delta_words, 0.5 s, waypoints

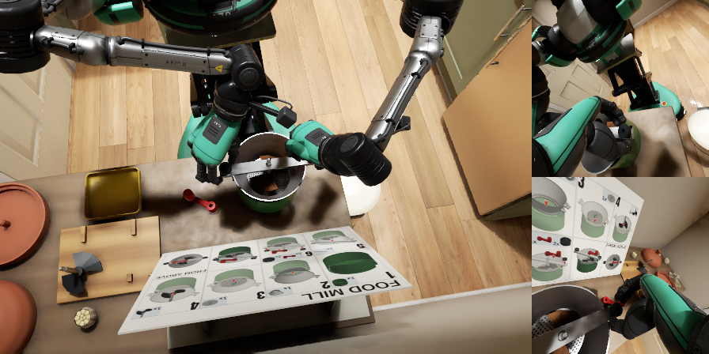R -84 661 273, 1 100 -2, -63 0 -78, 32, tips 15 23 124, 24 70 125, 7 71 125, -10 40 66, -21 39 59. L 93 661 300, 0 100 1, 58 0 -82, 32, tips 15 -23 125, 24 -70 125, 6 -70 126, -10 -40 66, -21 -39 59. Base. Camera 800, 0 93 36, 100 0 0

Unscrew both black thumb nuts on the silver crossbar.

R away 1 cw 5 tipleft 1 close 7t500506500i500495500m500494500r500500500l500500500 L right 1 cw 5 tipright 1 close 7t500494500i500504501m500504500r500500499l500500500 B500500500
